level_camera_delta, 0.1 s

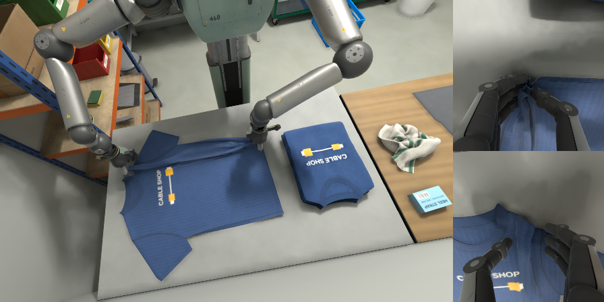R -541 871 353, 0 100 0, -17 0 99, 55, tips 0 -37 145, 23 35 147, 0 36 146, -23 35 147. L 57 891 446, -1 100 0, 16 1 -99, 8, tips 0 10 143, 23 -11 145, 0 -16 146, -23 -13 145. Base. Camera 1709, -9 90 42, 99 10 0

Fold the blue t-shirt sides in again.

R500502500500500500501t500499500i500500500m500500500r500501500 L501503499499500500492t500497499i500501500m500505499r500503500 B500500500
